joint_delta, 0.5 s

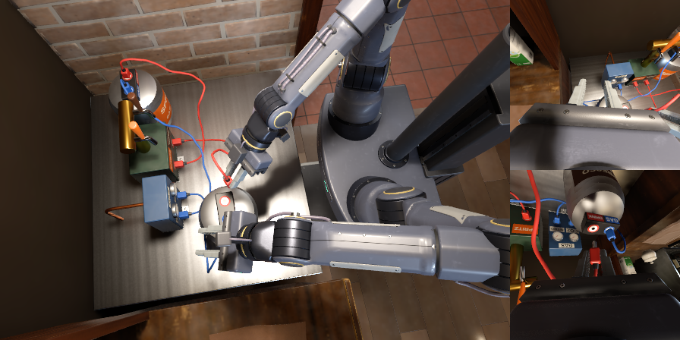R joints -68 27 -38 113 18 16 -11, 452 60 319, 51 42 -76, -48 86 15, 19. L joints 4 0 10 111 156 -22 3, 520 213 409, 75 -16 -64, -21 -98 0, 34. Torso joints 581. Base. Camera 420 304 1142, -3 -30 -95, -99 13 -1

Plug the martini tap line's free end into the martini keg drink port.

R539591555483479410460481 L500500500501500501500500 B500500500
